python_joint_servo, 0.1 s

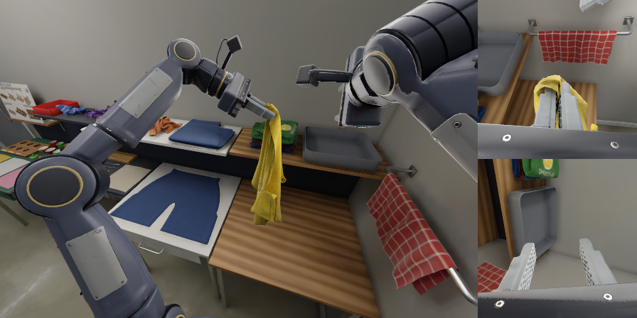R joints -107 14 -69 71 -38 64 -59, 463 -74 1510, 88 -1 -47, 47 9 88, 49. L joints 24 21 61 57 9 80 -61, 474 78 1466, 20 -85 -49, -97 -12 -19, 3. Torso joints 593. Base. Head 17 36. Camera 56 27 1624, 78 24 -58, 30 -95 0
right.servo_j([-1.861, 0.252, -1.208, 1.243, -0.665, 1.114, -1.030])
right.gripper.move(0.049)
left.servo_j([0.418, 0.364, 1.060, 0.998, 0.151, 1.401, -1.072])
left.gripper.move(0.003)
torso.move(0.593)
base.move(0.000, 0.000, 0.000)
head.move(0.302, 0.620)

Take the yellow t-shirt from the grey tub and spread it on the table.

right.servo_j([-1.882, 0.222, -1.219, 1.252, -0.692, 1.120, -1.034])
left.servo_j([0.332, 0.370, 1.000, 0.890, 0.043, 1.428, -1.014])
left.gripper.move(0.004)
